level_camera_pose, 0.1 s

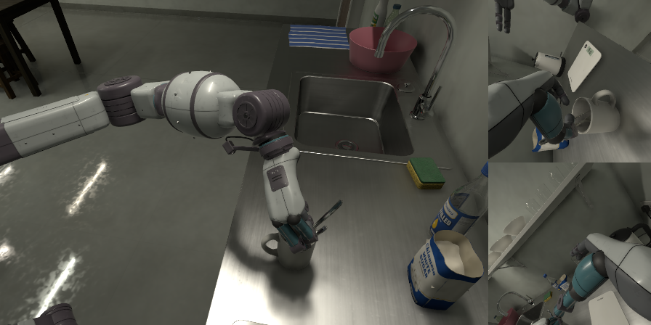R -1 269 41, 50 24 83, 86 -3 -51, 119, tips 21 -14 152, 30 130 154, 6 130 155. L 125 521 356, 54 84 -8, 7 5 100, 12, tips 24 -35 133, 26 -81 135, 9 -55 92. Camera 637, 0 68 73, 100 0 0
R500567260550524583586497449119t500500500i500500500m500500500 L531630339554584492507505600012t500500500i500500500m500500500

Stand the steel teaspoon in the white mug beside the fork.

L530627339554584492507505600013m500500499
